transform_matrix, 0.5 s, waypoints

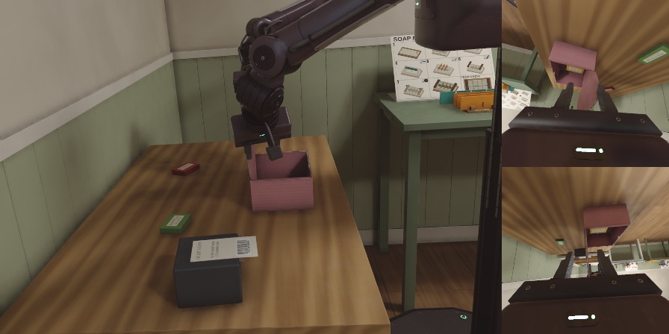R 553 -194 193, 0 76 -64, -100 0 0, 45. L 518 202 180, 5 -70 -71, 98 16 -8, 45. Base. Camera 471 1203 483, 7 -95 -32, -100 -5 -7
right matrix: 0.000 -1.000 0.002 0.553 -0.644 0.001 0.765 -0.194 -0.765 -0.001 -0.644 0.193; gripper: 0.045
left matrix: -0.172 0.984 0.055 0.518 0.696 0.161 -0.700 0.202 -0.697 -0.082 -0.712 0.180; gripper: 0.045
base: 0.000 0.000 0.000

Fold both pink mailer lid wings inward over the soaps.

right matrix: -0.004 -1.000 0.009 0.553 -0.644 0.009 0.765 -0.195 -0.765 -0.002 -0.644 0.193
left matrix: 0.002 1.000 -0.005 0.553 0.644 -0.005 -0.765 0.204 -0.765 -0.002 -0.644 0.193
base: 0.000 0.001 0.001
